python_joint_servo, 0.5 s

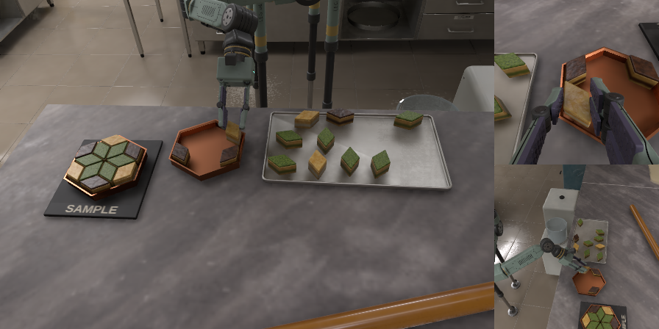R joints 93 88 -77 116 -120 63 44, 763 -313 925, 75 -23 -62, -29 -96 0, 33. Torso joints 578. Camera 1503 -343 1541, -69 5 -72, 15 99 -7
arm.servo_j([1.623, 1.542, -1.338, 2.017, -2.092, 1.097, 0.770])
arm.gripper.move(0.033)
torso.move(0.578)

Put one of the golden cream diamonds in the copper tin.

arm.servo_j([1.623, 1.524, -1.364, 2.021, -2.120, 1.090, 0.775])
arm.gripper.move(0.030)
